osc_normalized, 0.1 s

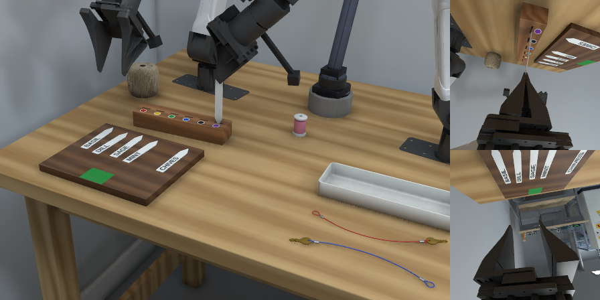R 412 -275 161, 73 19 -66, -24 97 1, 50. L 275 -115 136, 15 -70 -70, 98 20 1, 0. Camera 1145 485 556, -73 -49 -48, -57 82 2

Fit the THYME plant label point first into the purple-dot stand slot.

[0.000, 0.000, 0.000, 0.000, 0.000, 0.000, -0.34, -0.001, 0.002, -0.021, 0.000, 0.000, 0.000, 1.00]
